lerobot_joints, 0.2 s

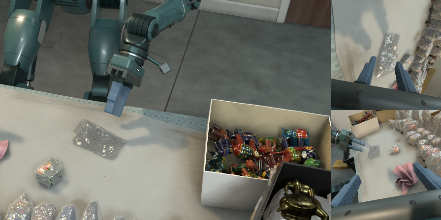R joints 17 32 -14 115 -101 73 -40, 447 -104 202, 27 82 -50, 95 -31 1, 110. L joints -19 27 -3 126 -156 56 91, 406 242 53, 69 -21 -69, 66 -21 72, 40. Torso joints 192. Camera 1125 401 699, -75 -4 -66, -11 99 6
{"right_j1.pos": 17.4, "right_j2.pos": 31.8, "right_j3.pos": -13.7, "right_j4.pos": 115.0, "right_j5.pos": -100.9, "right_j6.pos": 73.1, "right_j7.pos": -39.7, "right_grip.pos": 100, "left_j1.pos": -19.3, "left_j2.pos": 27.1, "left_j3.pos": -2.8, "left_j4.pos": 126.3, "left_j5.pos": -156.3, "left_j6.pos": 56.0, "left_j7.pos": 90.9, "left_grip.pos": 36, "t1.pos": 192.1}

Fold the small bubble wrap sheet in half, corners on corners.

{"right_j1.pos": 17.4, "right_j2.pos": 31.8, "right_j3.pos": -13.7, "right_j4.pos": 115.0, "right_j5.pos": -100.9, "right_j6.pos": 73.1, "right_j7.pos": -39.7, "right_grip.pos": 100, "left_j1.pos": -17.4, "left_j2.pos": 33.5, "left_j3.pos": -5.7, "left_j4.pos": 126.6, "left_j5.pos": -154.4, "left_j6.pos": 55.6, "left_j7.pos": 84.0, "left_grip.pos": 43, "t1.pos": 191.8}
